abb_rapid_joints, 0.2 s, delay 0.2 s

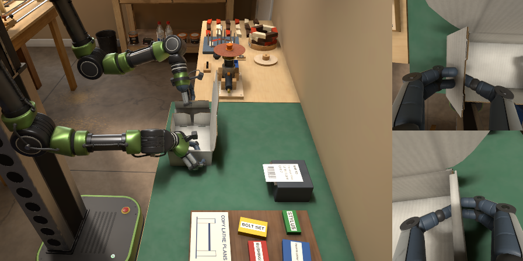R joints -9 -1 86 50 -49 61, 598 -86 19, 69 3 -72, 1 -100 -3, 5, tips 0 -10 129, 12 12 130, -12 13 131. L joints -1 5 104 37 -94 93, 540 155 104, 24 4 -97, -1 -100 -5, 2, tips 0 10 131, 12 -9 130, -12 -10 129. Torso joints 738. Base. Camera 640 -873 813, -6 77 -64, 100 6 -3
T_ROB_R: MoveAbsJ [-8.9,-1.0,86.2,49.9,-48.8,60.6], vmax, fine, tool0;
T_ROB_R: g_MoveTo 4.8;
T_ROB_R: Set_thumb [0.0,-9.6,128.5];
T_ROB_R: Set_index [11.5,12.0,130.5];
T_ROB_R: Set_middle [-11.5,12.6,131.0];
T_ROB_L: MoveAbsJ [-0.9,4.9,103.8,37.3,-93.9,92.7], vmax, fine, tool0;
T_ROB_L: g_MoveTo 2.3;
T_ROB_L: Set_thumb [0.0,10.0,130.9];
T_ROB_L: Set_index [11.5,-8.6,130.0];
T_ROB_L: Set_middle [-11.5,-10.4,129.2];
Set_torso [737.6];
Set_base [0.0,0.0,0.0];

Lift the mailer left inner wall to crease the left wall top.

T_ROB_R: MoveAbsJ [-8.9,-1.6,84.6,53.5,-46.1,55.1], vmax, fine, tool0;
T_ROB_R: g_MoveTo 0.0;
T_ROB_R: Set_thumb [0.0,-4.1,124.8];
T_ROB_R: Set_index [11.5,6.1,127.5];
T_ROB_R: Set_middle [-11.5,5.8,127.3];
T_ROB_L: MoveAbsJ [-8.6,5.6,104.4,28.7,-92.4,97.8], vmax, fine, tool0;
T_ROB_L: g_MoveTo 0.0;
T_ROB_L: Set_thumb [0.0,-5.4,118.7];
T_ROB_L: Set_index [11.5,1.1,124.9];
T_ROB_L: Set_middle [-11.5,2.0,124.6];
Set_torso [736.7];
Set_base [0.0,-0.1,0.0];
